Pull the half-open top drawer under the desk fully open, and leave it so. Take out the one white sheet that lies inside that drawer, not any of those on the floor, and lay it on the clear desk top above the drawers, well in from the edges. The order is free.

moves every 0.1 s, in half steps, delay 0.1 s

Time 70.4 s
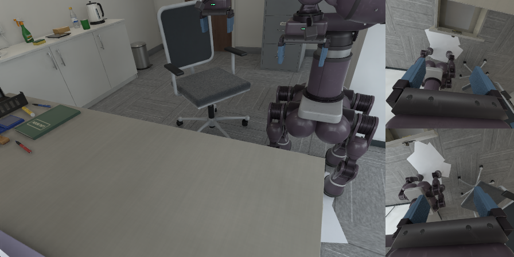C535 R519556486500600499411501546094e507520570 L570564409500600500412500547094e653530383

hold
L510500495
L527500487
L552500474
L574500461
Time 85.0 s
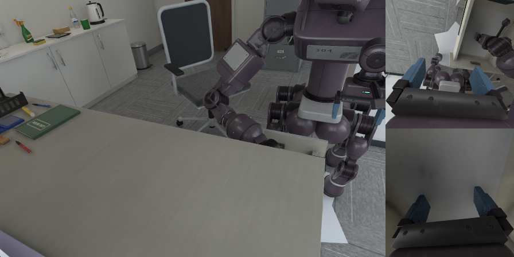C535 R559697414500600500412500547094e515633487 L608603389500600500412500547094e681588352

R501520498
R500518500
R499516502
hold
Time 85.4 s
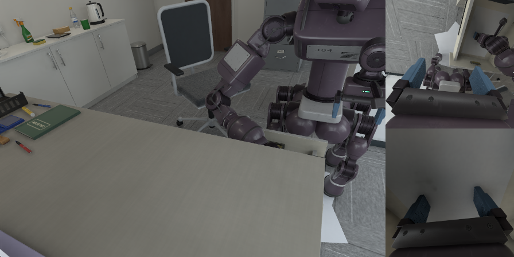C535 R560700413501600499412501547094e516634487 L608603390500600500412500547094e681588352

hold
hold
R498514503501500503495
R498512503501500503490
R498510503
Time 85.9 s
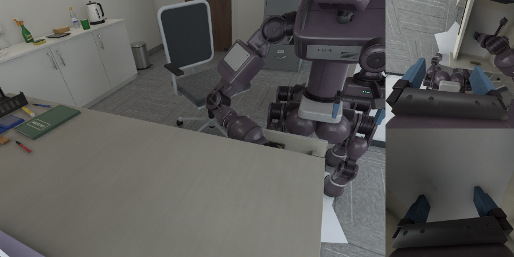C535 R560700413501600499411501547093e516634487 L608603390500600500412500547094e681588352

R499510502502502501490
R498508503
R498508503501500503490
R499508502501500503490
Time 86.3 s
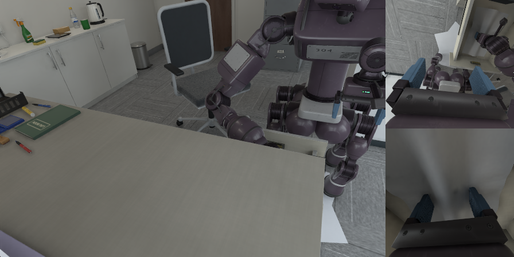C535 R560700413501600499412501547076e516634487 L608603390500600500412500547094e681588352

R499510502502500501492
R498508503
R498508503501500503490
R498508503501500503490
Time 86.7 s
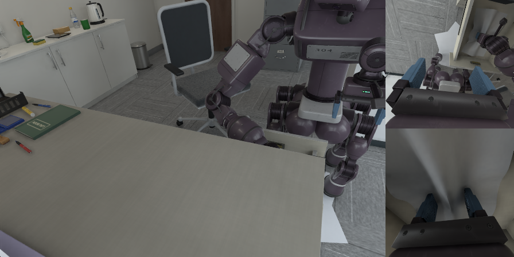C535 R560700413501600499412501547059e516634487 L608603390500600500412500547094e681588352

R498510503502500501491
R498508503
R498508503502500501490
hold
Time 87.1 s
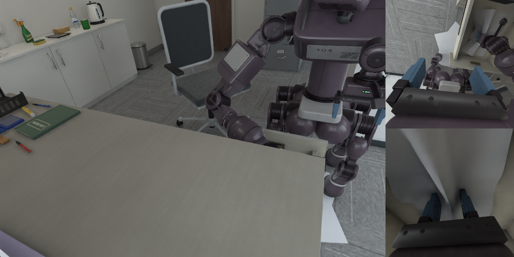C535 R560700413501600499412501547041e516634487 L608603390500600500412500547094e681588352

R498510503501500503492
R498508503
R498508503502500501490
R498508503502500501490
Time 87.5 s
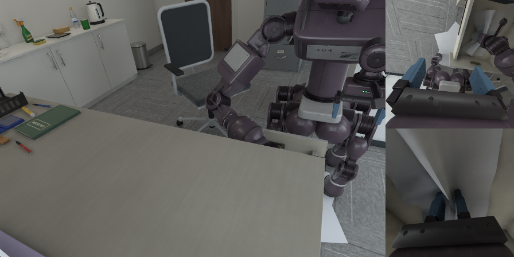C535 R560700413500600499412501547024e516634487 L608603390500600500412500547094e681588352

R498510503502500501494
R499508502
hold
hold
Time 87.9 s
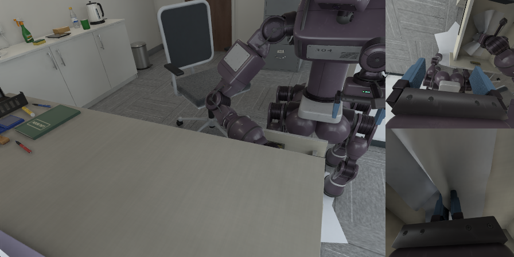C535 R560700413501600499412501547009e516634487 L608603390500600500412500547094e681588352

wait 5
R499510502
hold
hold
R498494503
R498478503e488488497
R500460500500500500495
R502448501
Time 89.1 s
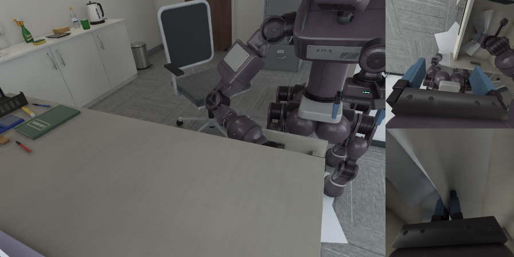C535 R559697414500600500412501547007e514632487 L608603389500600500412500547094e681588352

R502434504
R502416504
R504400505
R506392506
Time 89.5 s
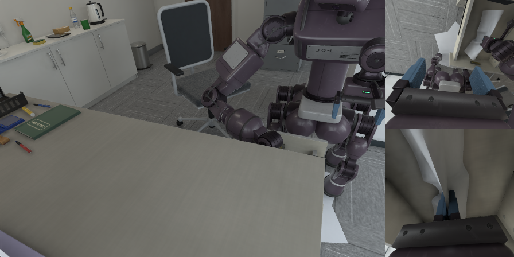C535 R560684414501600499412501547002e511629487 L608603389500600500412500547094e681588352

R505390508502500501500e474466481
R505388508
R508390514e470454472
R512390522e457432463
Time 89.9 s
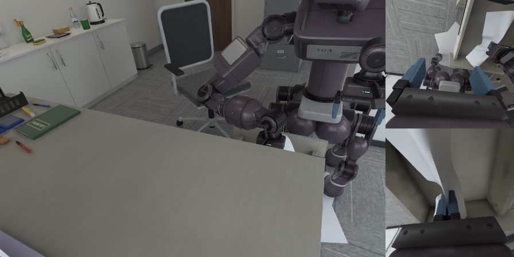C535 R561658416500600499412500547002e505620482 L608603389500600500412500547094e681588352

R519394531e448410458
R521396537500500500500e450398459
R519394533e459400460
R513390525e469402459
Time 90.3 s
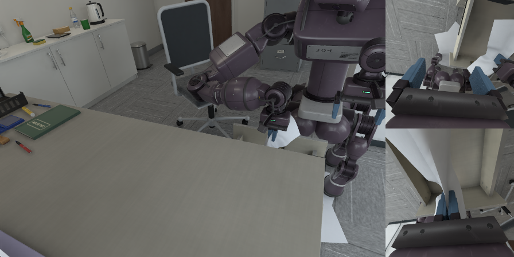C535 R564639422500600499412500547002e497606476 L608603389500600500412500547094e681588352

R507388511e473398460
R502388504e481400462
R502394501e484404469
R502404501e489412476
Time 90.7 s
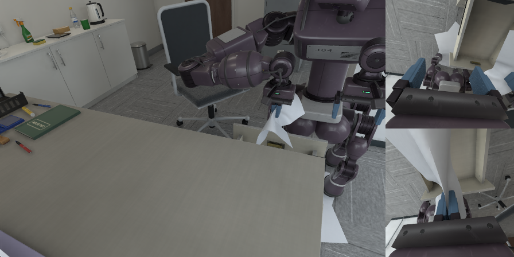C535 R565616425500600499412500547002e491585468 L608603389500600500412500547094e681587352

R501426498e493438484
R500450500
R500476500
hold
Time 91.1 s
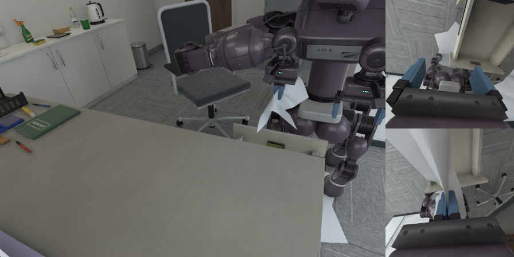C535 R565599425500600500412500547002e490572464 L608603389500600500412500547094e681588352

hold
hold
hold
hold
R489498484
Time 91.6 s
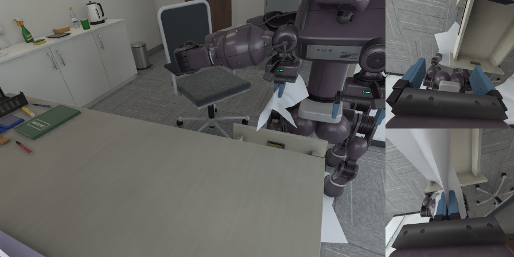C535 R565599425500600500412500547002e490572464 L608603389500600500412500547094e681588352

R476494466
R462490443e493470507
R453488428e496464502
R444484413498500499500e500478496
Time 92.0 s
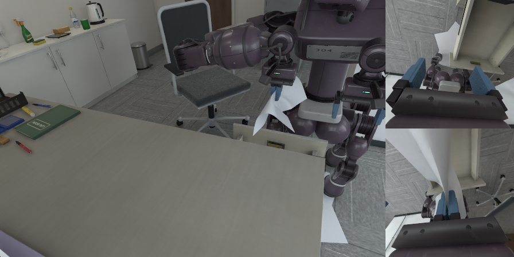C535 R560598416500600500412500547002e489569464 L608603389500600500412500547094e681588352

R440486408e504494486
R437486406
R437486406
R438488404
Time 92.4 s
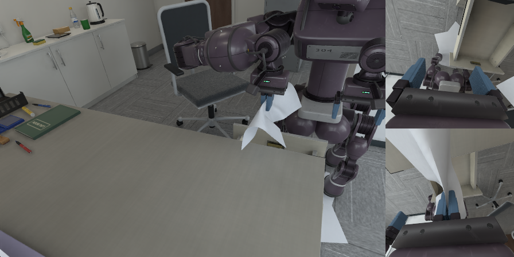C535 R547595397500600500412500547002e490566462 L608603389500600500412500547094e681588352

R438494404500500500500
R438498404
R438500404e524494454
R438502404497500501500e528492452
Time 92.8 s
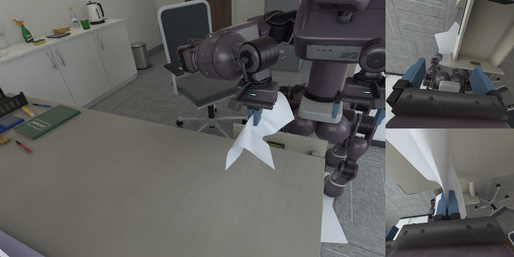C535 R534594377500600501412500547002e494567453 L608603389500600500412500547094e681588352

R439504402e533492448
R440508403e540494440
R439510405e545492436
R442510409e552490436
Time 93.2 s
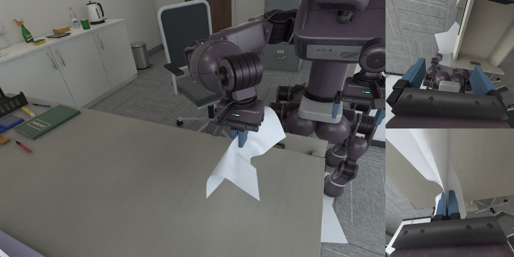C535 R521595357500600501412500547002e501565442 L608603389500600500412500547094e681588352

R447508415497500501500e559484433
R458516428
R466530445
R478544467
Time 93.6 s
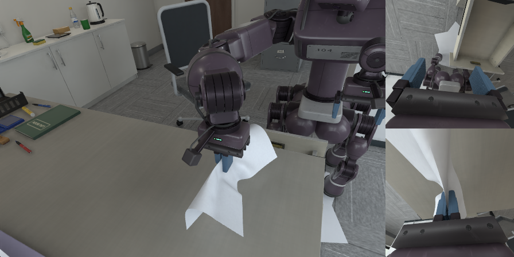C535 R511598341500600500412500547002e512562428 L608603389500600500412500547094e681588352

R491548485
R500548496
R501544498
R501544498
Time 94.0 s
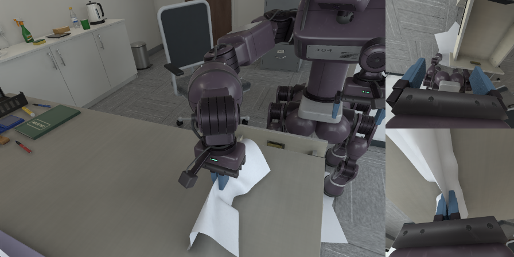C535 R509607338500600500411500547002e517566424 L608603389500600500412500547094e681588352

R500542500
R500540500
R500538500
R501526498
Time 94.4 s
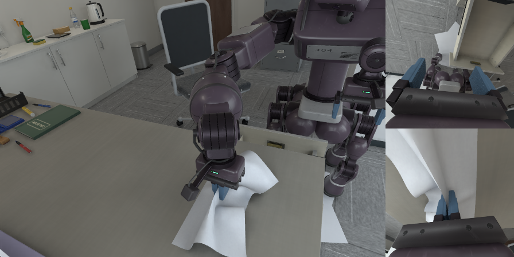C535 R509616338500600500411500546002e518570425 L608603389500600500412500547094e681588352

hold
hold
R500498500500502500533
R500498500500502500540
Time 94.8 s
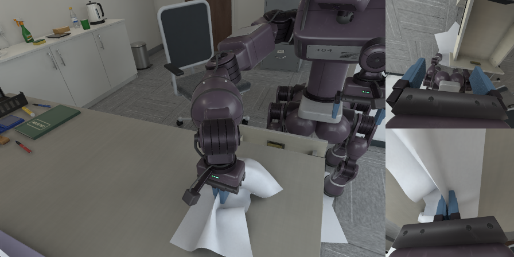C535 R509618338500600500411500547002e518572424 L608603389500600500412500547094e681588352

R500498500500500500540
R499498502500500500540
R499498502500500500540
R500498500500500500540
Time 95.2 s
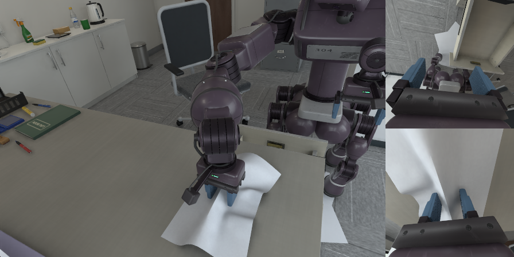C535 R509618338500600500412500547042e518572425 L608603389500600500412500547094e681588352

R500496500500500500540
R500494500500500500540
R500484500500500500528
R502470501
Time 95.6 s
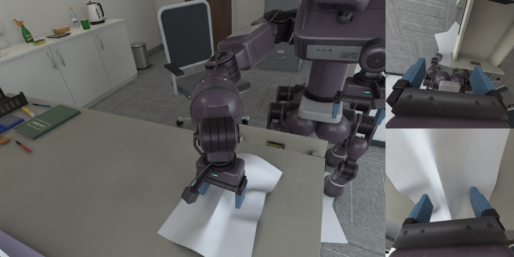C535 R509617338500600500412500547088e518571425 L608603389500600500412500547094e681588352

R504450505
R505436510e484466511
R511428521
R516428534
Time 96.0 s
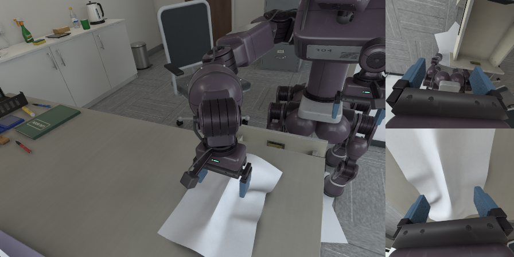C535 R510604340500600500412500547094e514565427 L608603389500600500412500547094e681587352

R526434549
R531440560
R532448562
R529456556
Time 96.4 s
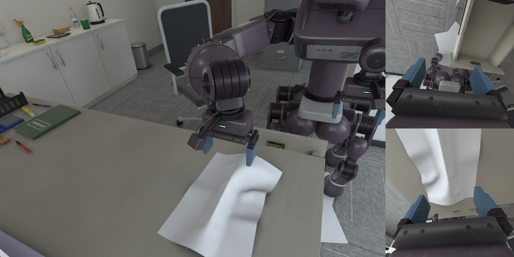C535 R516591351499600499412500547094e505562436 L608603389500600500412500547094e681588352

R522470540e477486528
R515480528e483480520
R508488514e491484511
hold
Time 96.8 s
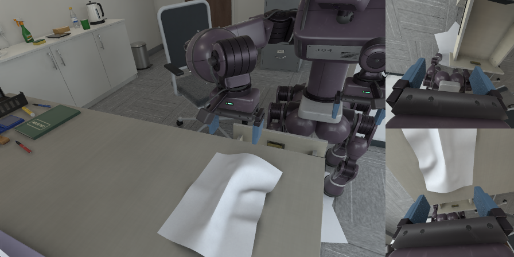C535 R519586358500600499412500547094e501559441 L608603390500600500412500547094e681588352

hold
R502500501
hold
hold
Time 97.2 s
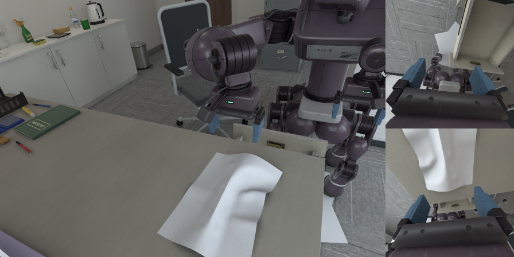C535 R519586358500600499412500547094e501559441 L608603389500600500412500547094e681588352

hold
hold
hold
hold
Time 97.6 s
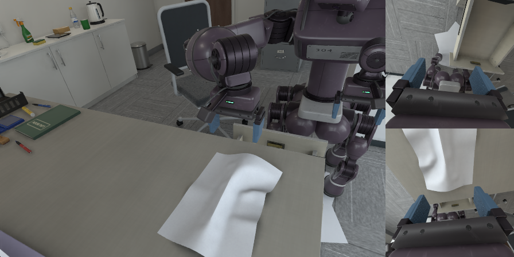C535 R519586358500600500412500547094e501559441 L608603389500600500412500547094e681588352

hold
hold
hold
hold
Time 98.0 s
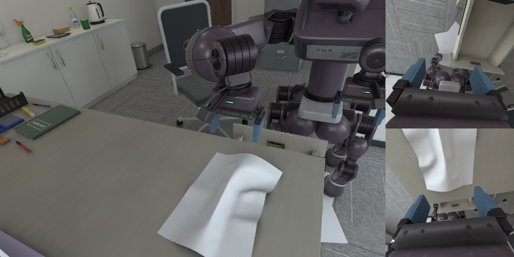C535 R519586358500600500412500547094e501559441 L608603389500600500412500547094e681588352

done
